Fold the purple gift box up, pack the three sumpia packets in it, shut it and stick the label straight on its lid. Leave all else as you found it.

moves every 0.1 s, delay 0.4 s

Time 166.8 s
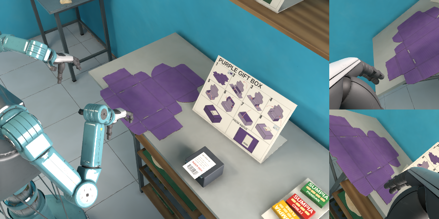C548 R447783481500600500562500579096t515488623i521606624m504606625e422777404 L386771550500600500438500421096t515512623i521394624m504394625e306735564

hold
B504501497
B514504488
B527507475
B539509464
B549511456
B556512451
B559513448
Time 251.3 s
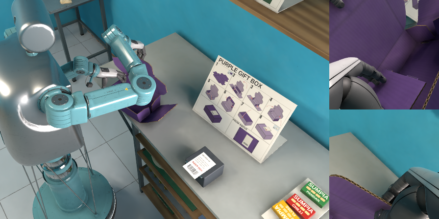C548 R462763565501600501580499560000t512539623i519549624m506553626e474732486 L432805566514599509410517459096t516514623i521406627m504397626e341796567

Rt513530485m501486492 Lt499485503i500509501
Lt499476505i500513502m500507501
R503502503499497501500 Lt501470504i500513501m500511501
R507501508499490501500m500485491 Lt503482503i500503500m500508501
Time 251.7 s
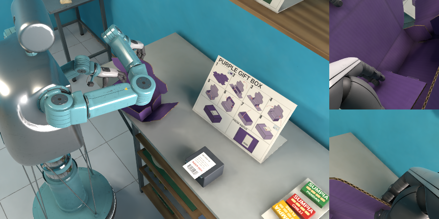C548 R462763565501600501580499560000t512538623i519548623m504553626e474732486 L432804565512599508410514458096t517513623i521399626m504397626e343795567

R510500511499486501500 Lt504493501i500496499m500505500
R510501511499486501500 Lt504501500i500492498m500502500
R509504509499489501500 L499504497496498503500t504504499i500490498m500501500
R507508507500491500500 L498502491492495505500t504506499i500489498e509501494
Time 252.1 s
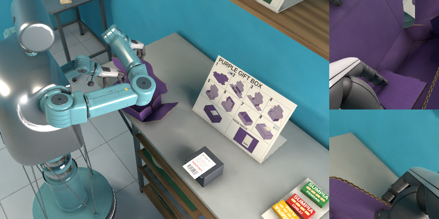C548 R462763565500600500578500563000t512538623i519549624m505553626e474732485 L432804566511599508410513458073t510495627i521415629m504400626e343795567

R505509504 L498501487491494506500t504507500i500490498m500501501e514501496
R503509501499498500500 L498502487492495507500t504506500i500492498e514500497
L498507489496496508500t504505500i500494499e512500497
L498513491501498508500t504503500i500498499e510500495
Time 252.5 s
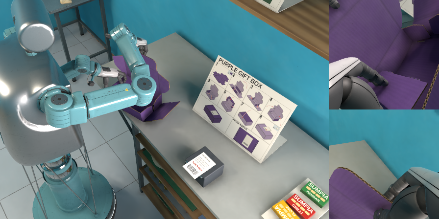C548 R466762570500600499565501576000t514539623i519550624m505551625e475732484 L432804565509599505411511457078t511497626i521411628m504397625e345795567

Rt512529486m500487493 L497517493504500509500t503497501m500507501e505501496
L495519497504501508500t503491502i500507500m500509501e501501498
L494518500504501506500i500506500e497500501
Rm501489494 L493518502505501505500t501496501i500502500m500504501
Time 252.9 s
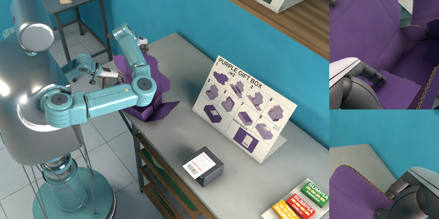C548 R466762570500600500562500579000t514539623i519550624m505551625e475732484 L431804560504600499413502451091t512505625i521404627m504394625e349795566

L495514503504501504500t500501500
L497508502t500503499i500497499
Rm500487493 Lt500503499m499502500
Lt500504499i500495500m499500500
